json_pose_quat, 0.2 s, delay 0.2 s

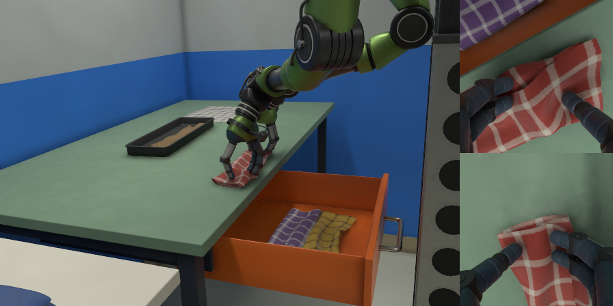R 409 -229 823, 17 -2 -99, -98 12 -17, 30, tips 0 -24 146, 12 23 146, -12 23 147. L 377 -17 821, 6 -3 -100, 53 85 0, 51, tips 0 36 145, 12 -33 147, -12 -32 146. Base. Camera -48 1023 1204, 39 -88 -28, -92 -39 -5
{"right": {"position": [0.409, -0.229, 0.823], "rotation": [0.055, -0.660, 0.746, -0.065], "gripper": 0.030, "thumb": [0.000, -0.024, 0.146], "index": [0.012, 0.023, 0.146], "middle": [-0.012, 0.023, 0.147]}, "left": {"position": [0.377, -0.017, 0.821], "rotation": [0.032, 0.274, 0.961, -0.009], "gripper": 0.051, "thumb": [0.000, 0.036, 0.145], "index": [0.012, -0.033, 0.147], "middle": [-0.012, -0.032, 0.146]}, "base": [0.000, 0.000, 0.000]}

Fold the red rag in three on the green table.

{"right": {"position": [0.408, -0.230, 0.821], "gripper": 0.033, "index": [0.012, 0.028, 0.148], "middle": [-0.012, 0.024, 0.147]}, "left": {"position": [0.380, -0.011, 0.821], "rotation": [0.032, 0.254, 0.967, -0.008], "gripper": 0.050, "thumb": [0.000, 0.035, 0.146], "index": [0.012, -0.034, 0.146], "middle": [-0.012, -0.033, 0.146]}}
